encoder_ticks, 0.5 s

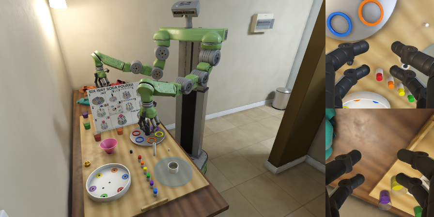R joints 51 15 81 19 117 151 -24, 395 -591 192, 0 0 -100, 0 100 0, 45, tips 18 -31 147, 18 30 146, -18 30 146, -18 -30 146. L joints -12 43 32 35 57 -144 -15, 650 71 150, -2 1 -100, -10 100 1, 27, tips 18 22 146, 18 -22 146, -18 -21 146, -18 22 146. Torso joints 737. Base. Camera 1322 587 719, -75 -47 -46, -53 85 -1
2633,2219,2965,2261,3379,3771,1770,45,18,-31,147,18,30,146,-18,30,146,-18,-30,146,1906,2536,2417,2442,2692,411,1874,27,18,22,146,18,-22,146,-18,-21,146,-18,22,146,737,0,0,2048

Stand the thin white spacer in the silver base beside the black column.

2634,2219,2965,2260,3379,3771,1769,45,18,-31,147,18,30,146,-18,30,146,-18,-30,146,1960,2751,2109,2437,2556,608,1257,30,18,22,147,18,-23,147,-18,-23,147,-18,22,147,737,0,0,2048
